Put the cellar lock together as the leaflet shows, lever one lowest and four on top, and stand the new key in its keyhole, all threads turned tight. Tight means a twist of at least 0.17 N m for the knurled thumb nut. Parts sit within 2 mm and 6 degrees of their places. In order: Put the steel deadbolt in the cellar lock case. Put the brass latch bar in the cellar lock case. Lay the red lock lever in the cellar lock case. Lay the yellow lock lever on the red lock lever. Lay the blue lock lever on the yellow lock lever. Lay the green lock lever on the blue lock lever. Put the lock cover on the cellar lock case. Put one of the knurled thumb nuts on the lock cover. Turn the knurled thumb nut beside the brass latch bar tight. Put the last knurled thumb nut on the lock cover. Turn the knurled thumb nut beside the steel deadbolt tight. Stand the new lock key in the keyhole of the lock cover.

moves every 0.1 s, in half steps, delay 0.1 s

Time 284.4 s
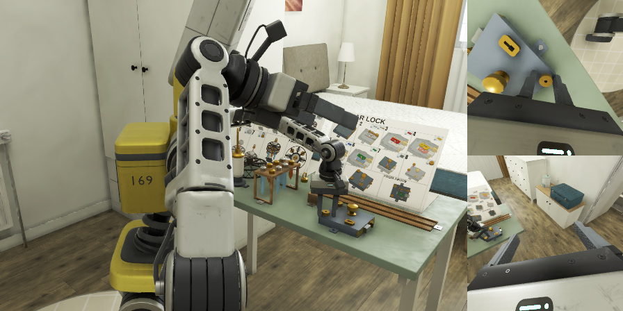C521 R538543394589542520531478408110e492573334 L575658529500600500400500500034e523584576

L500500500500382500500
L500502500500382500500e500500500
L502500499500384500500
L500500500500384500500
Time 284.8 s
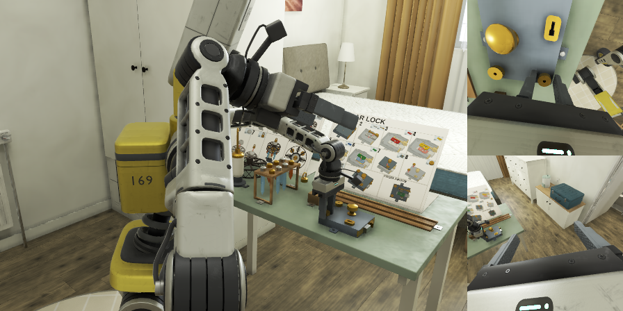C521 R538543394589542520531478408110e492573334 L574658529500600500437500422034e522585576

L500500500500384500500
L500500500500384500500
L500500500500382500500
L500500500500382500500
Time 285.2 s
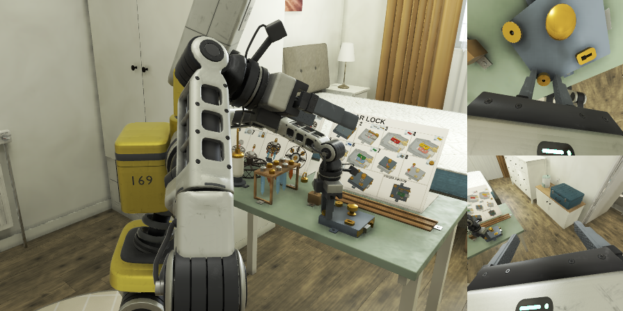C521 R538543394589542520531478408110e492573334 L574658529500600500521500402034e522587576

L500500500500384500500e502500499
L500500500500384500500
L500500500500382500500
L500500500500382500500
